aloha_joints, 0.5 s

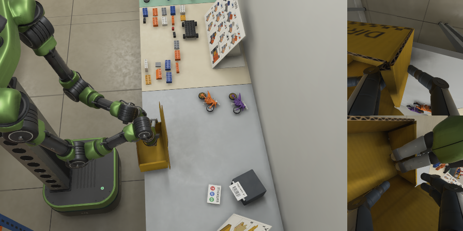R joints -8 10 108 -1 -109 -77, 542 -70 892, 18 64 -74, -3 76 65, 65, tips 0 -42 145, 12 41 147, -12 40 147. L joints -38 10 99 -35 -110 -52, 509 -30 835, 37 -21 -90, -2 97 -24, 5, tips 0 12 142, 12 -10 143, -12 -11 143. Torso joints 598. Base. Camera 611 -850 2419, 2 49 -87, 100 -8 -3
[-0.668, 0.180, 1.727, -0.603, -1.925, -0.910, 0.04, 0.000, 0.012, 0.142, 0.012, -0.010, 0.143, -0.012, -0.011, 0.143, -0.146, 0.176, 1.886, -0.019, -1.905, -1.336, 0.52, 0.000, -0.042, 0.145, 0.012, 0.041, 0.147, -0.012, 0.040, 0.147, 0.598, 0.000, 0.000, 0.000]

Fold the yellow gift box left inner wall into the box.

[-0.668, 0.181, 1.726, -0.602, -1.926, -0.910, 0.00, 0.000, 0.008, 0.142, 0.012, -0.009, 0.144, -0.012, -0.003, 0.141, -0.147, 0.175, 1.866, -0.008, -1.885, -1.390, 0.52, 0.000, -0.042, 0.145, 0.012, 0.040, 0.147, -0.012, 0.040, 0.147, 0.598, 0.000, 0.000, 0.000]
